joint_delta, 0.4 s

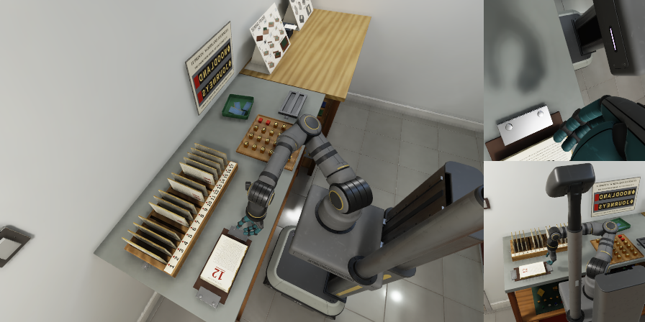R joints 44 75 104 130 108 -77 66, 348 209 102, 60 40 -69, -70 -16 -69, 22, tips 13 22 104, 18 57 105, 4 57 105. Torso joints 576. Base. Camera 204 453 887, 28 -52 -81, -90 -43 -4

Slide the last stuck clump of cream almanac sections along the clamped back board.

R394472381545396540484501t500500500i500500500m500500500 B500500500
